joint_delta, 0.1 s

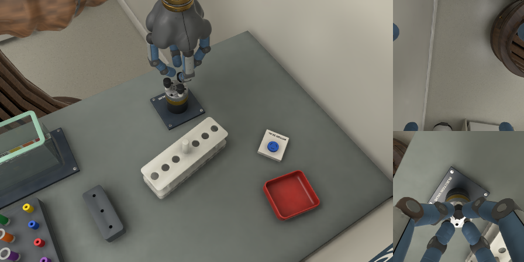R joints 36 112 -105 110 107 -69 135, 633 -103 133, 0 0 -100, 40 -92 0, 23, tips 0 -21 179, 21 0 179, 0 21 179, -21 0 179. L joints -103 -66 103 136 82 -115 144, 467 357 109, 0 0 -100, 0 -100 0, 195, tips 0 110 179, 110 0 179, 0 -110 179, -110 0 179. Torso joints 264. Base. Camera 688 -595 688, -1 50 -86, 100 6 2

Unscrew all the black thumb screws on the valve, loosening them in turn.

R490524475498520525736501t500500499i500500500m500500500r500500500 L500500501500501500500500 B500500500
